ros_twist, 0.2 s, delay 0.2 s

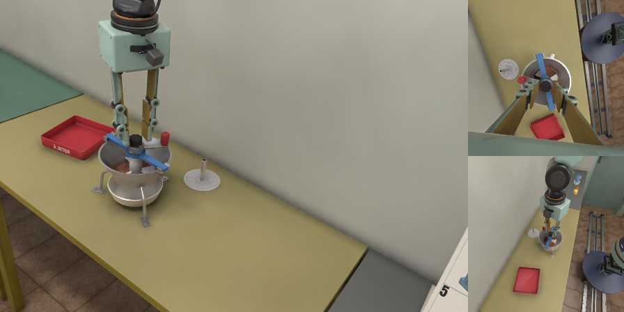R 652 157 192, 0 0 -100, -94 35 -1, 40. Camera 71 -470 714, 71 44 -55, 59 -80 12

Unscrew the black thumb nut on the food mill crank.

twist: {linear: {x: 0.000, y: 0.000, z: 0.000}, angular: {x: 0.00, y: 0.00, z: -1.50}}
gripper: {position: 0.040}
